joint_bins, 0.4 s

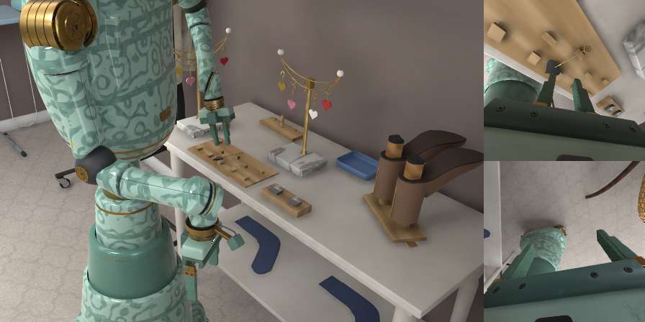R joints 7 -2 11 94 136 122 127, 371 -296 99, 0 0 -100, 0 -100 0, 110. L joints -33 73 -35 117 21 -38 -13, 160 369 79, 25 -10 -96, 97 1 25, 30. Torso joints 483. Base. Camera 723 -1097 881, -28 83 -49, 94 33 2

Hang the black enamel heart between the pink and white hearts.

128 128 128 128 128 128 128 255 162 141 101 110 130 161 50 71 128 128 128 128
